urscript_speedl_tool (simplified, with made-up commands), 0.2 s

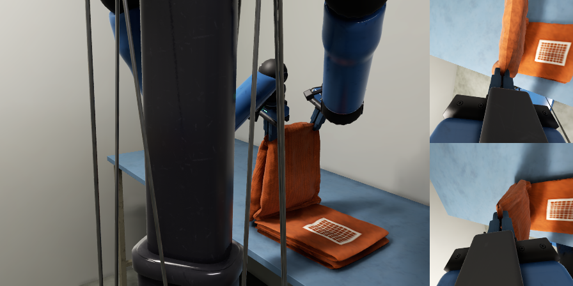R 336 314 1410, -21 89 41, 58 45 -68, 8. L 173 315 1270, 8 88 48, 61 34 -72, 7. Base. Camera 1435, 0 26 97, 100 -1 0

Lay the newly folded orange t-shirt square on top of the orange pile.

right: speedl(in_tool([0.000, 0.104, 0.021, -0.02, -0.04, -0.03]), a=5)
right: rq_move(240)
left: speedl(in_tool([-0.011, 0.102, 0.031, -0.12, -0.05, -0.08]), a=5)
left: rq_move(244)
set_base([0.000, 0.000, 0.00])
